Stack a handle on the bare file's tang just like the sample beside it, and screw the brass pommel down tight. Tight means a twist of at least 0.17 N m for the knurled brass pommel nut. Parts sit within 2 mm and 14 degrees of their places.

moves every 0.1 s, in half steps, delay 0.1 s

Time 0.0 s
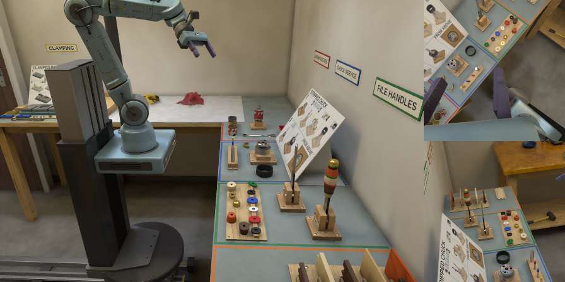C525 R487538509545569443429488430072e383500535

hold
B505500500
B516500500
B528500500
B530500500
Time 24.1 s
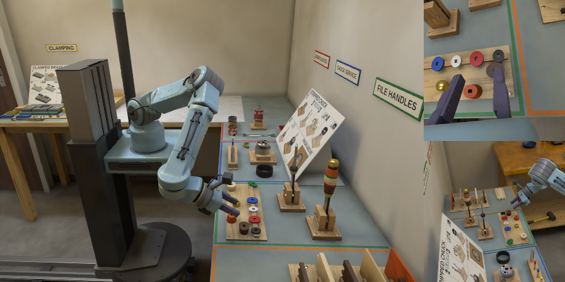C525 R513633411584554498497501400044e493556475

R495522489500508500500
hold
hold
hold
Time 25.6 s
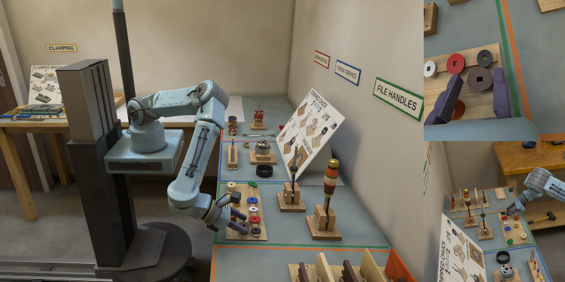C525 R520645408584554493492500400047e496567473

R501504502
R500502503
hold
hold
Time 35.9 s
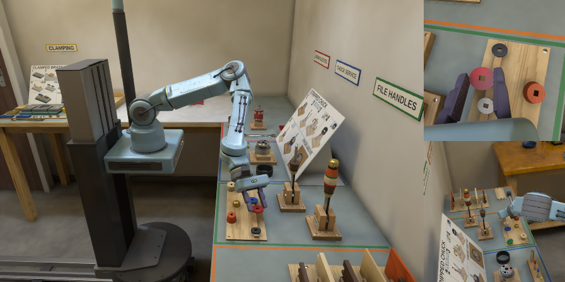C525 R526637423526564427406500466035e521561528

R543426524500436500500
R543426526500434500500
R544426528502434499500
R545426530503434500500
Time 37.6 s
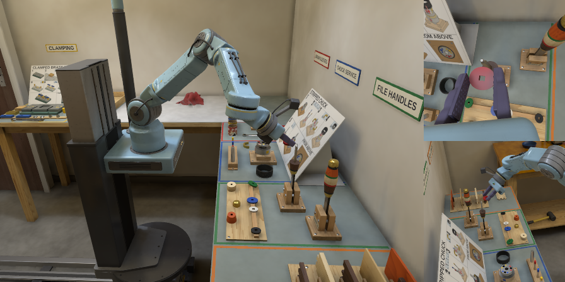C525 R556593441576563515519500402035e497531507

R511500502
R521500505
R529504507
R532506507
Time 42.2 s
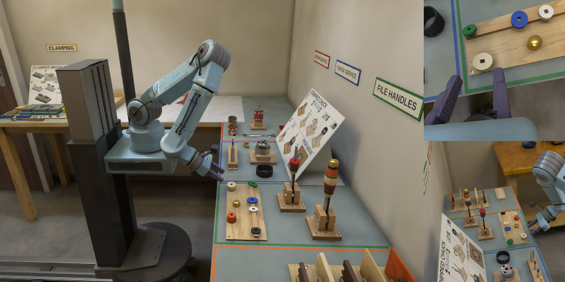C525 R505638465579560491488500401047e500539498

hold
hold
R509506499
R518516497
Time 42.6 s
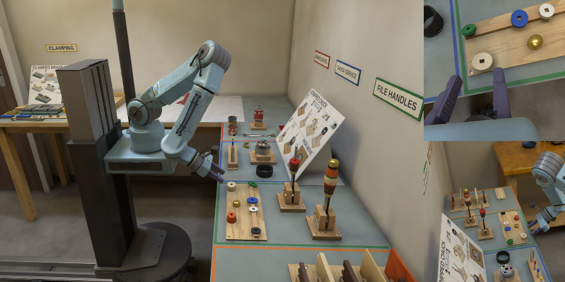C525 R506638465579560490487500401047e500540498

R529526497
R535534495
R530532498
R522526500
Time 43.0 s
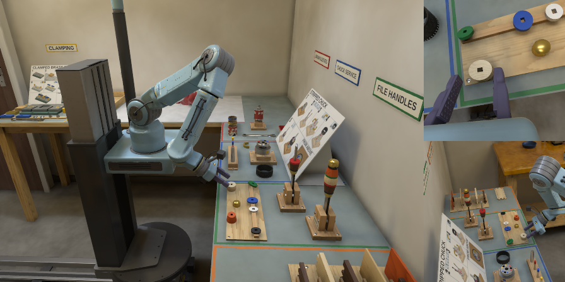C525 R511643464579560490488500401047e503544499

R512518499
R506512501500500500486
hold
R500500503
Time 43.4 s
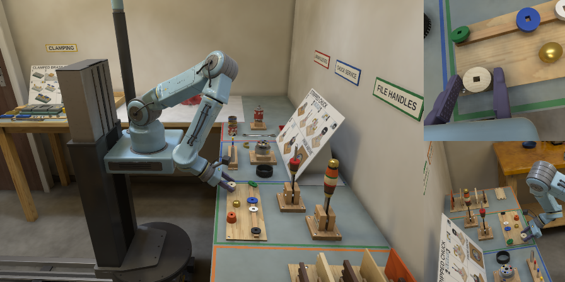C525 R515648464579560490488500401047e506548498

R500500503
hold
hold
R500500500500500500493
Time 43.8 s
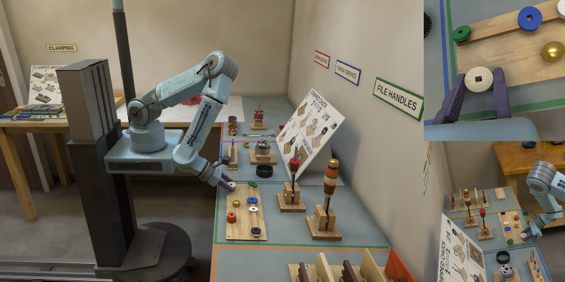C525 R514648465579560490488500401038e506548499

R500500500500500500504
hold
hold
R500490500
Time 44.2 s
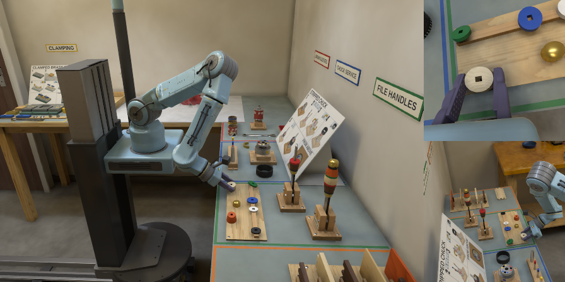C525 R514648465579560490488500401038e506548499

R502478499
R508460494
R518444487e490456538
R533428477500498500500
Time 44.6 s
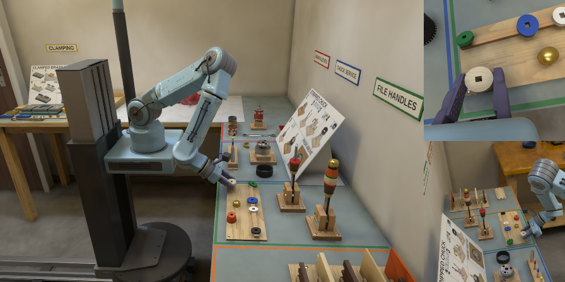C525 R515643464579560490488500401038e504543501

R545424471
R552422466500498500500
R555420464
R556420461500498500500
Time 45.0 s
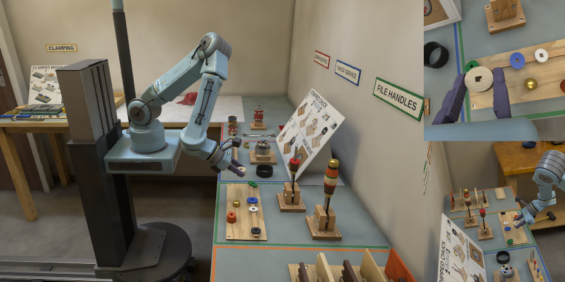C525 R524627458579561491489500401038e500532510

R557422463
R557422463500498500500
R557422463
R555426464499498498500
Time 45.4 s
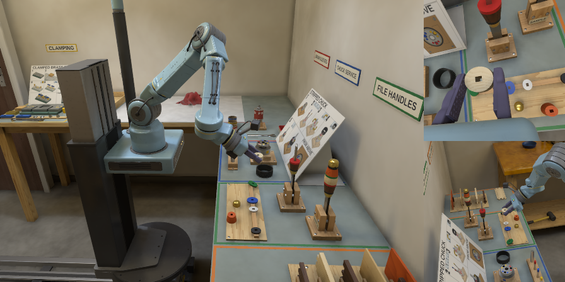C525 R536610450579561493490501400038e496525515

R554432470
R552446476500498500500
R547460484e511508502
R536478492e512510504
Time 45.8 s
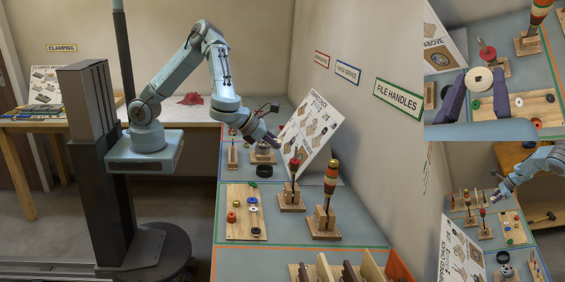C525 R548595443579561494492501400038e494524516

R525490497
hold
hold
R500500500
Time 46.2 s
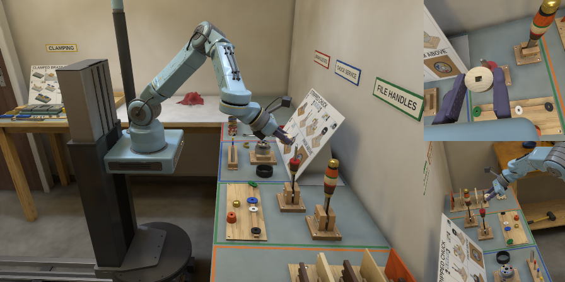C525 R554592442579561494492501400038e496525516

hold
R503500500
R510500500
R522500500499498498500
R535502498
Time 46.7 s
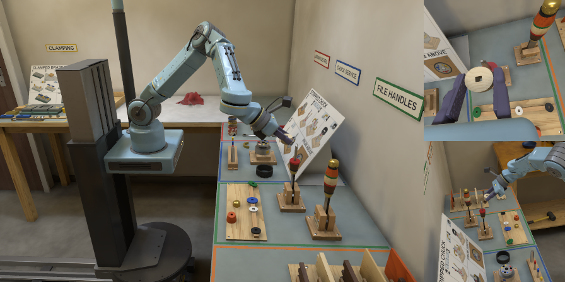C525 R555592442579561494492501400038e496525516

R539504497
R528508498
R514512500
R503516500
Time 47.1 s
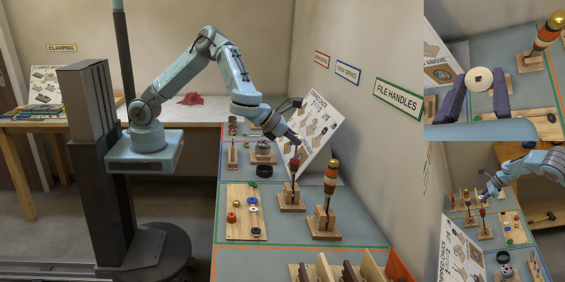C525 R562593442580560495493500400038e499529515

R500522500
R500534500
R500546500
R500550500
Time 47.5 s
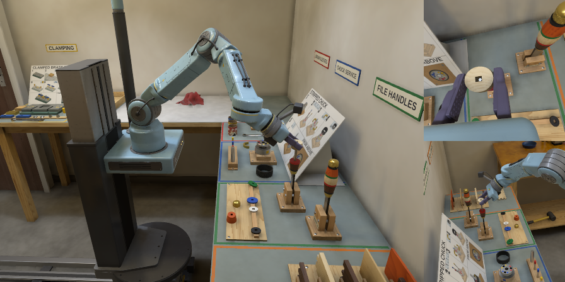C525 R562598442580560494493500400038e501531515

R500546500
R500530500
R500516500
R500506500
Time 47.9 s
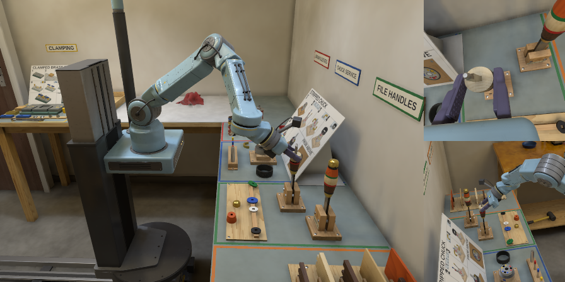C525 R562607442580560494493500400038e504535513

hold
hold
R500502500500500500512
R499502498
hold
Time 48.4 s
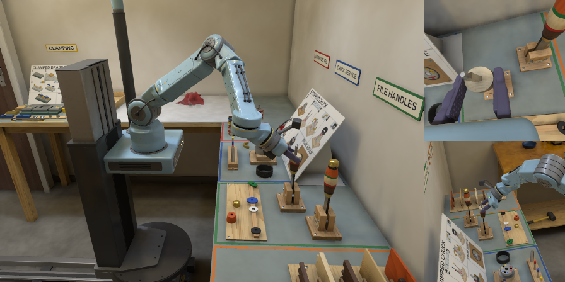C525 R562608442580560494493500400039e504536512

hold
hold
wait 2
R496498498
R489498498
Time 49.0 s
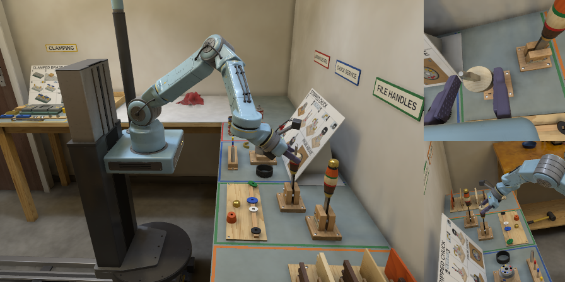C525 R562608441580560494493500400050e504536512

R472500502
R457504508500500503497
R443516520500498507500e494486512
R435530533501496509500
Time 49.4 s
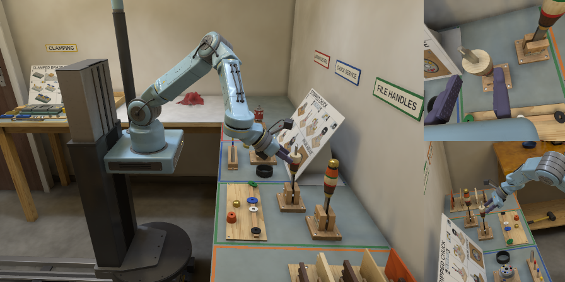C525 R555609443579561494493500400047e502533512

R436542545501496512500
R437552553501494516497
R439558559501494519500
R438560558500494517500
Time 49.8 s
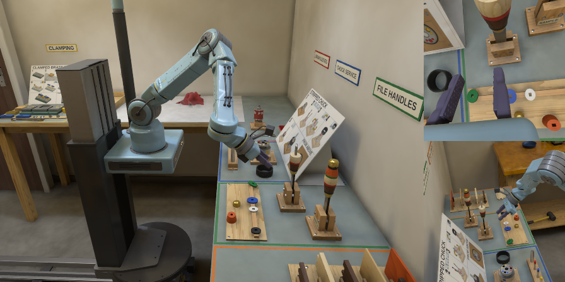C525 R541618453573568498497500400044e502531516

R440560557501494516500
R446558552501494516496
R458554544500496514500e521524517
R474546533500496510500e524526513
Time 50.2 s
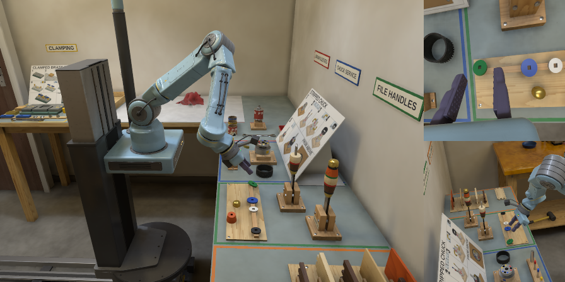C525 R529631465564577501501500400040e504533520

R488534518
R499520506
R501512502501500502500
R503504500
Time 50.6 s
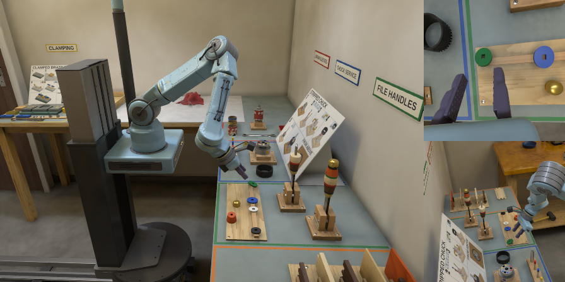C525 R526638468562579502503500400040e508538521

hold
hold
R507508500
R516516501
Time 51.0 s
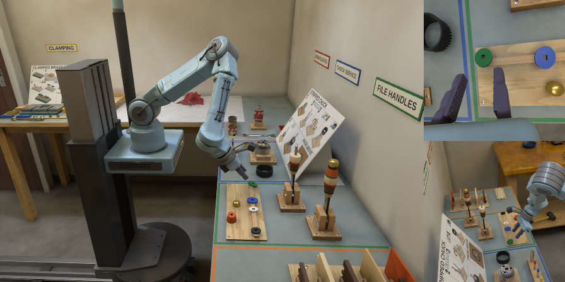C525 R527638468561579502503500400040e508538521

R526528502
R531536503
R531534503
R526524502
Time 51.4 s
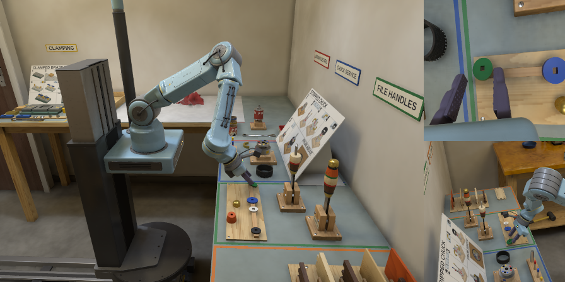C525 R532644469561579502503500400040e512543521

R515514504
R508508504500500500485
R502504503
hold
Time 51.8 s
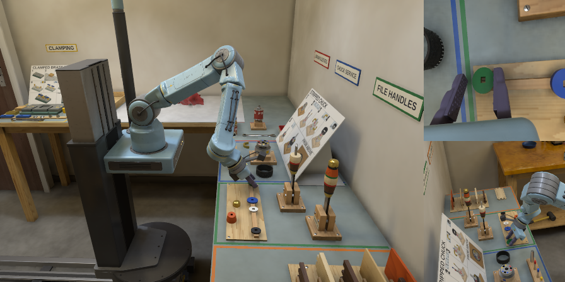C525 R536647469561579502503500400031e514546522

hold
hold
R498500501500500500493
R498500501500500500504
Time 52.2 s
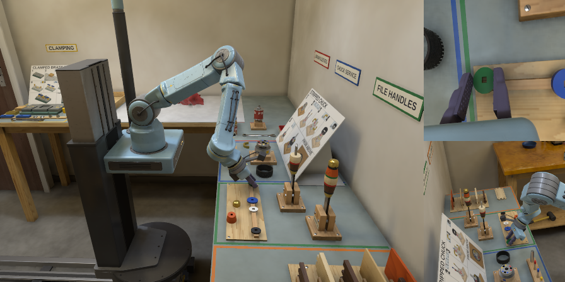C525 R536647469561579502503500400030e514546522

hold
R500500500
R500498500
R502490499500502500500
R504478499499506498500
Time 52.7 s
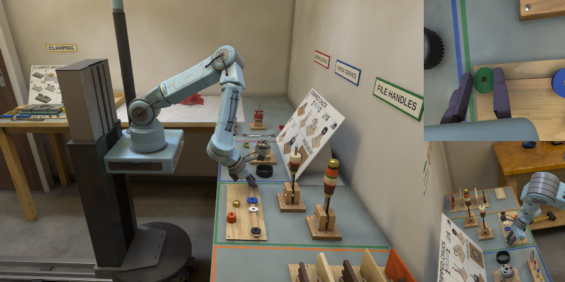C525 R535647470561579502503500400030e514546522

R510458498498516494500
R519442492499528491500
R528430488498544487500e479456554
R537426484496558483500
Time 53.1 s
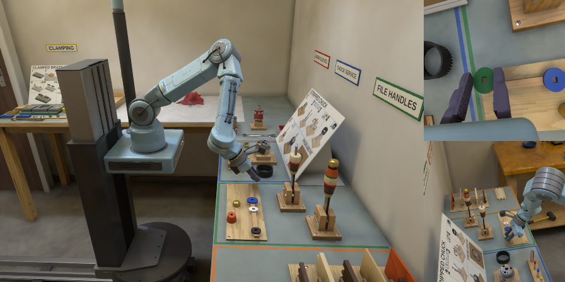C525 R538637468564576491486500401030e509537530

R540424484492564481500
R539422483490566482500
R539420483489566484500
R536422482486566483500
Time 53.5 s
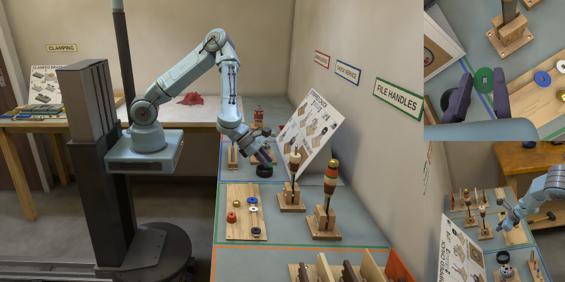C525 R547621465561567457443500418030e505531548

R533426484485564486500
R532428487485562489500
R529430485484558491500
R526438485484554494500
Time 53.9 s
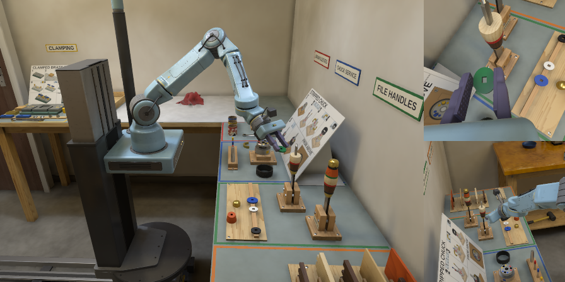C525 R553607461542557430414500449030e505533560

R521444481485552496500
R515454473489550498500e522528490
R508466470492542499500
R501482473496528501500
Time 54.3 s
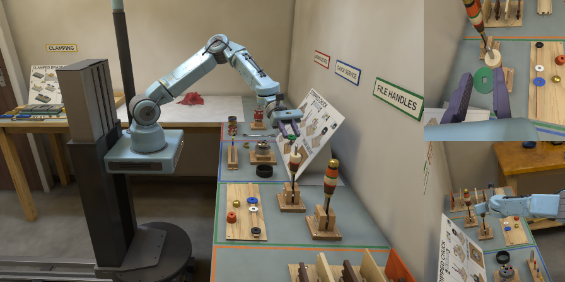C525 R557595457513549414401500485030e509540564

R498492487498514501500
R498498494500506500500
R499500498
hold
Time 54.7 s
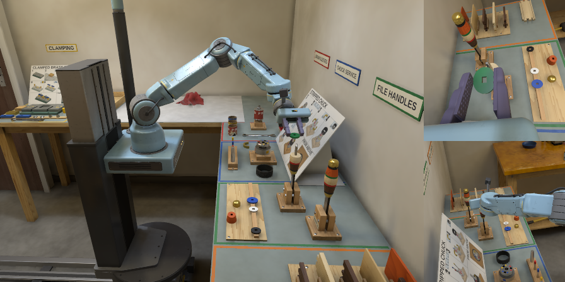C525 R557592453500547412400500500030e511542561

hold
R500502490
R501504480
R500506468502502499500
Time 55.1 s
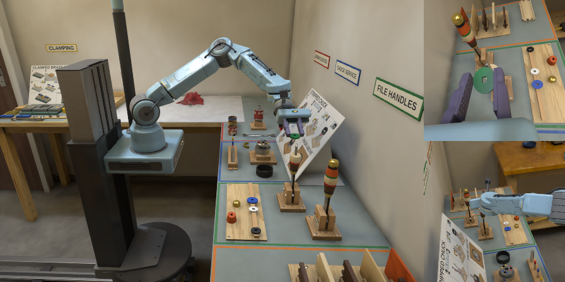C525 R557593452500547412400500500030e511542560

R498508465
R497510471500502500500
R500510486
R501514494
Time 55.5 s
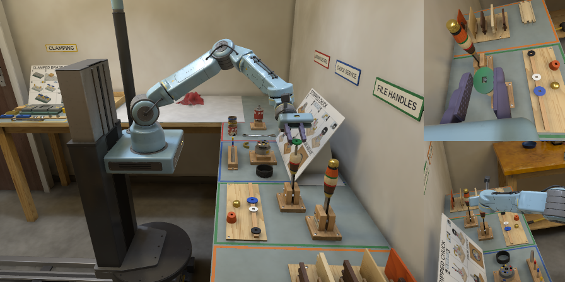C525 R557595445499548412400500501030e513544554

R500518497
R500524500
R501528502
R501532502
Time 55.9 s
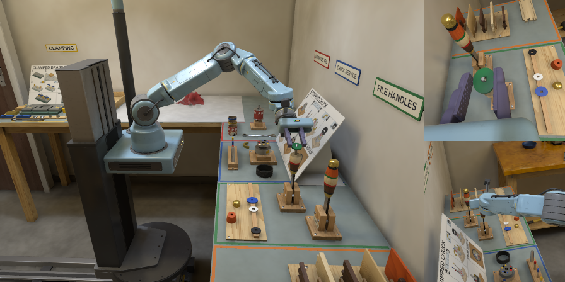C525 R556598445499548412400500501030e515546554

R500532500
R500522500
R500512500
R500504500
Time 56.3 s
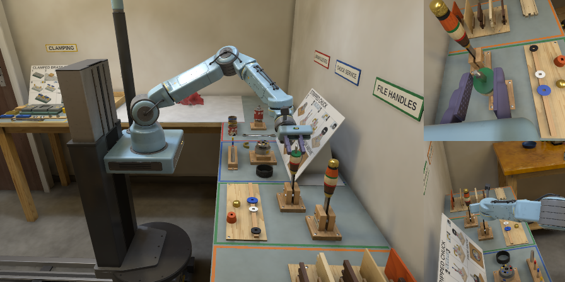C525 R557604445499547412400500501030e517550554

hold
hold
R500502500503500500512
hold
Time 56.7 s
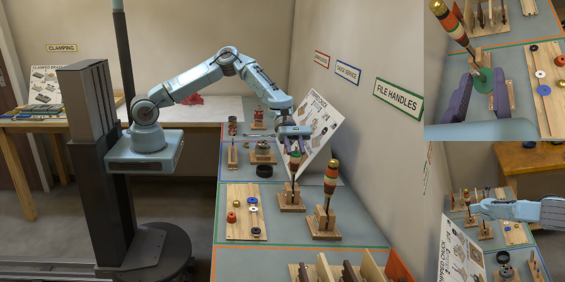C525 R557604445499548412400500501030e517550554

R499500498500500500500
hold
R500500500
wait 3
R497500507
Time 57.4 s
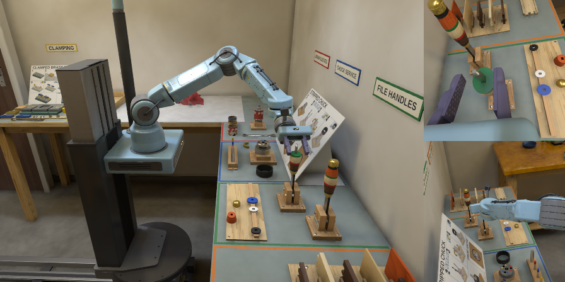C525 R557605445499548412400500501042e517550554

R496500515
R497496531
R496496547500498500500
R488502550500492500500
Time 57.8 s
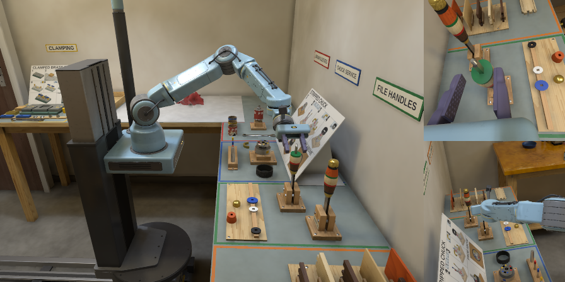C525 R556604450499548412400500501042e516549557

R480510538500484500500
R465518510503476500500
R455524485504468502500
R452528470503464500500
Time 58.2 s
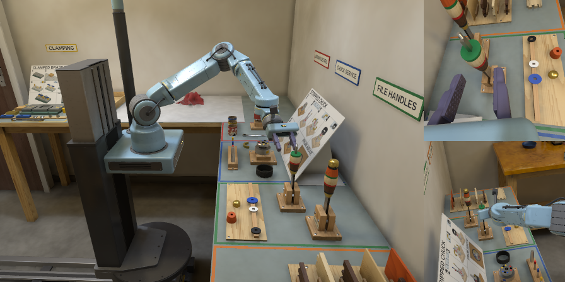C525 R550607455512549414401500487042e513547566

R453530467503464500500
R452528465504464502500e512504458
R449530462504462502500e506486432
R448530461503460500500e501474404
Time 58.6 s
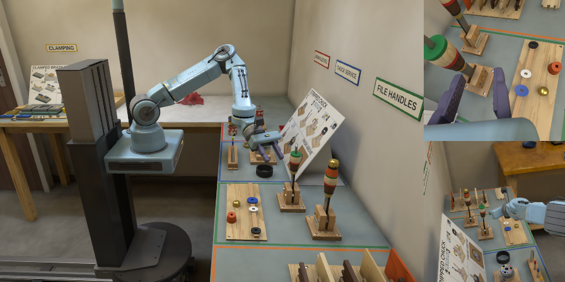C525 R539613448534551421408500461042e515549562

R444534458504456502500e493464378
R440534456504456502500e486472361
R438536456504454502500e482486354
R439538457502452503503e475500349
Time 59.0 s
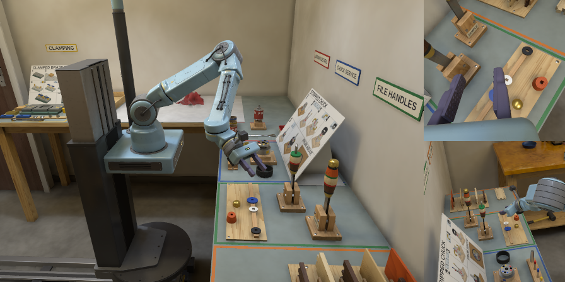C525 R527620439556553436425500434042e514543538

R433540456502450503503e467510345
R429542454505448504500e457522340
R428544453505446504500
R430544456502444503500
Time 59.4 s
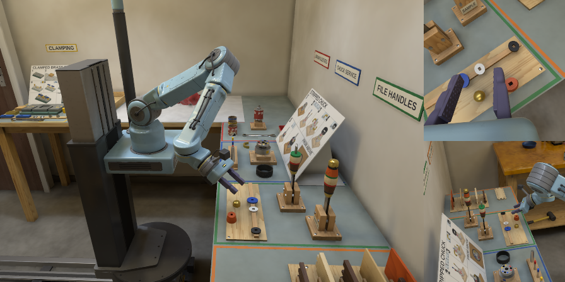C525 R513628429574555461454500411045e508545506

R446544464502448503500
R464540476502456503500
R485530489501468502500
R497518495501480502500
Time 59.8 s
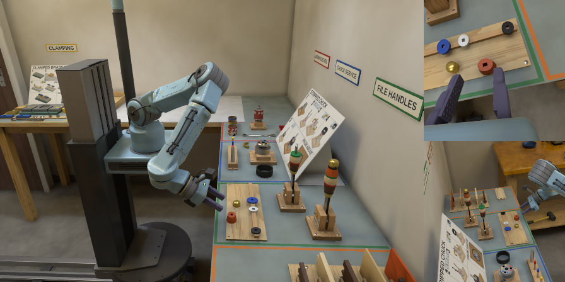C525 R502637423582556491490500401045e496556478

hold
R501502502
hold
hold
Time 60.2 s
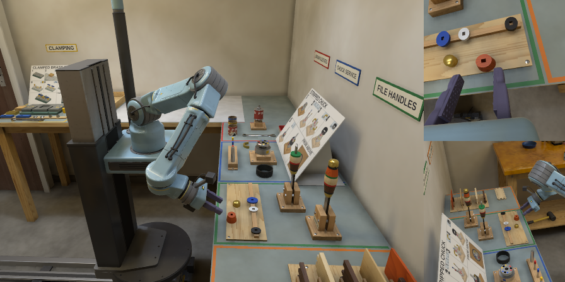C525 R502638423582557495494500400045e495557477

R509508499
R520516498
R532526497
R537530496
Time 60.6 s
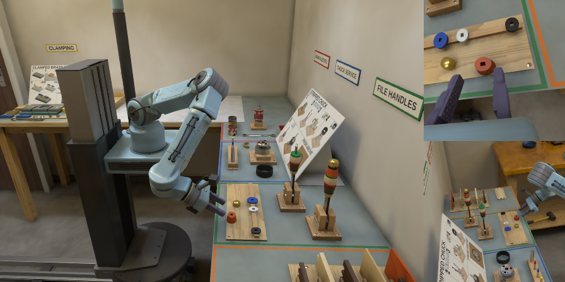C525 R506641422582557495494500400045e497560477

R530532498
R522526500
R511518502
R506510501499500498484
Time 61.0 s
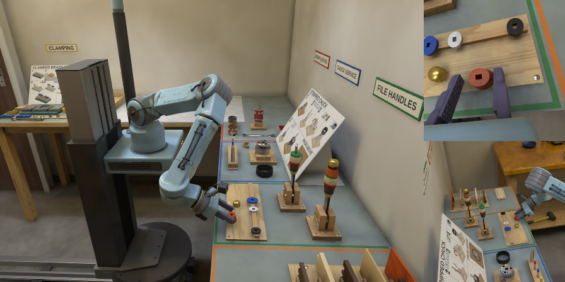C525 R511647422582557495494500400045e499564478

R501504502
R500502503
hold
hold
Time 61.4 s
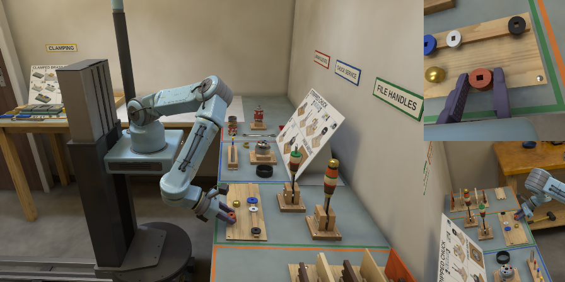C525 R512648422582556494493500400034e500565478

hold
R500500500501500502494
hold
hold
R500490500
